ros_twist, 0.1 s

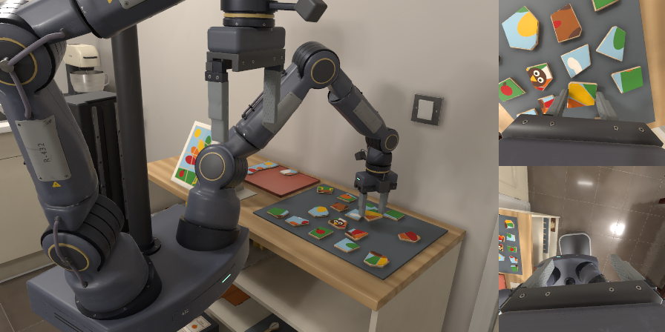R 354 -129 453, 0 0 -100, 0 -100 0, 110. L 365 531 53, 0 0 -100, 66 75 0, 54. Base. Camera 644 -571 587, -51 79 -35, 84 55 2

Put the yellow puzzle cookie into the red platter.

right_twist: {linear: {x: 0.000, y: 0.000, z: 0.000}, angular: {x: 0.00, y: 0.00, z: 0.00}}
right_gripper: {position: 0.110}
left_twist: {linear: {x: -0.213, y: 0.091, z: 0.023}, angular: {x: -0.01, y: -0.01, z: -0.64}}
left_gripper: {position: 0.049}
cmd_vel: {linear: {x: 0.000, y: 0.000}, angular: {z: 0.00}}
